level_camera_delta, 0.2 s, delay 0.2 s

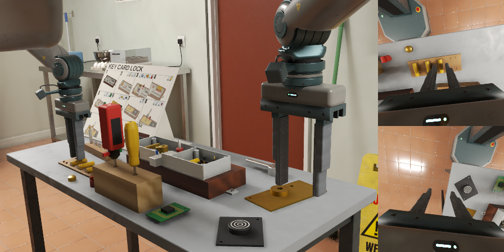R 172 274 684, 0 100 1, -67 -1 74, 62. L -352 378 1246, 0 100 0, -67 0 74, 28. Base. Camera 417, -1 24 97, 100 5 0

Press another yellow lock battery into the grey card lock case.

R500500500 L501516500500500500500 B500500500
